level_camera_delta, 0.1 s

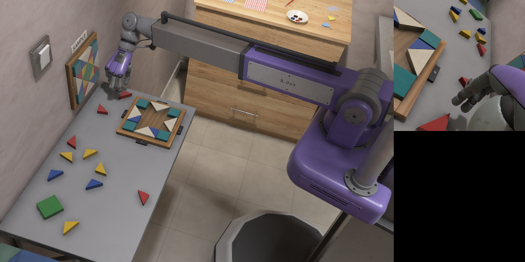R -149 1022 1140, 0 100 0, -41 0 -91, 42, tips 15 19 122, 23 76 123, 6 76 123, -8 31 78, -18 32 70. Base. Camera 1071, 9 73 68, 99 -12 0

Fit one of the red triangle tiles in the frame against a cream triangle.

R500507501500500500499t500501500i500500500m500501500r500500500l500500500 B500500500
